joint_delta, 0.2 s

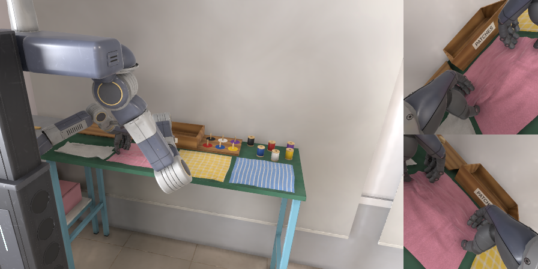R joints 78 32 -96 103 25 -61 11, 464 -194 15, 0 0 -100, 97 26 0, 37, tips 15 17 125, 21 69 126, 4 69 125, -12 70 122, -28 72 110. L joints -14 13 -21 93 -8 -70 21, 467 -5 16, 1 0 -100, -97 26 -1, 37, tips 14 -18 125, 21 -70 126, 4 -69 126, -12 -69 122, -27 -72 110. Torso joints 597. Base. Camera -639 -610 631, 90 19 -40, 23 -97 4

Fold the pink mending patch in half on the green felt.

R503498496494498510497497t500503499i500500500m500500500r500495500l500494500 L501497500495498509500481t502479495i499509497m500504498r500505500l500506500 B500500500
